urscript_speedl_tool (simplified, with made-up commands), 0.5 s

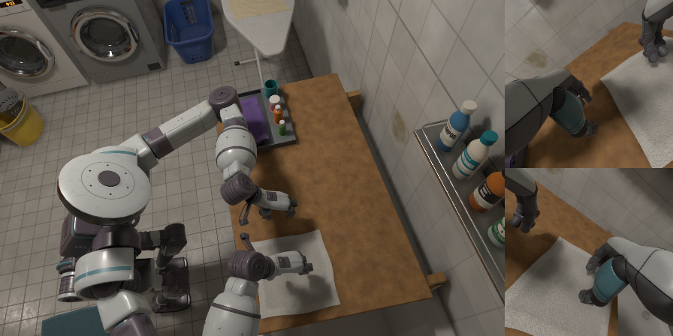R -19 1186 286, 1 100 0, 99 -1 16, 52, tips 21 21 153, 30 94 155, 6 94 154. L -50 1190 486, -1 100 1, -99 -1 -15, 52, tips 21 -22 153, 30 -95 155, 6 -94 154. Base. Camera 1268, -10 86 50, 99 12 0

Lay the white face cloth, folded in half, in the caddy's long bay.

right: speedl(in_tool([-0.160, 0.013, 0.058, 0.00, 0.00, 0.01]), a=5)
right: rq_move(143)
right: set_thumb([0.000, 0.000, 0.000])
right: set_index([0.000, 0.000, 0.000])
right: set_middle([0.000, 0.000, 0.000])
left: speedl(in_tool([0.159, -0.017, 0.055, 0.00, 0.01, 0.02]), a=5)
left: rq_move(142)
left: set_thumb([0.000, 0.000, 0.000])
left: set_index([0.000, 0.000, 0.000])
left: set_middle([0.000, 0.000, 0.000])
set_base([0.000, 0.000, 0.000])
